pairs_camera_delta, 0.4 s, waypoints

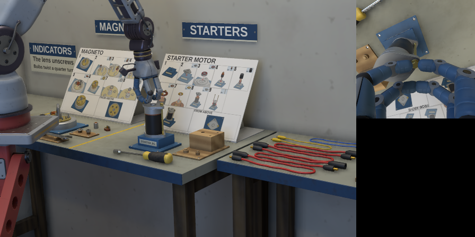R -96 -57 2015, 13 95 29, -50 -19 84, 7, tips 18 -11 131, 18 11 131, -18 5 129, -18 -5 129. Base. Camera 573, -4 -97 -24

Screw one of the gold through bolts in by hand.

position x=+2 y=+5 z=-15 rotation rx=+1.9 ry=+49.5 rz=+12.3 grip=-7 thumb thumb_x=+0 thumb_y=+19 thumb_z=-15 index index_x=+0 index_y=-30 index_z=-24 middle middle_x=+0 middle_y=-24 middle_z=-20 ring ring_x=+0 ring_y=+24 ring_z=-20 | base forward=+0 left=+0 turn_left=+0.0
